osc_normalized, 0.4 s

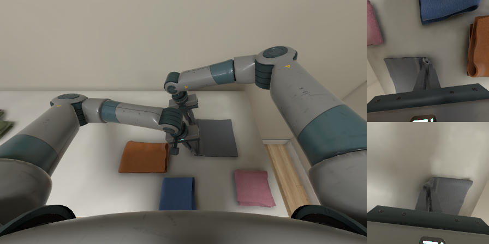R 566 -45 858, -7 -32 -95, -1 -95 32, 10. L 420 -42 858, 7 -32 -95, 1 95 -32, 9. Base. Head 0 55. Camera 129 1 1488, 57 0 -82, 0 -100 0

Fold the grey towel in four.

[0.001, -0.222, 0.216, 0.160, -0.004, -0.017, 0.92, -0.001, -0.219, 0.210, 0.157, 0.000, -0.016, 0.92, 0.000, 0.000, 0.000, 0.000, 0.000]
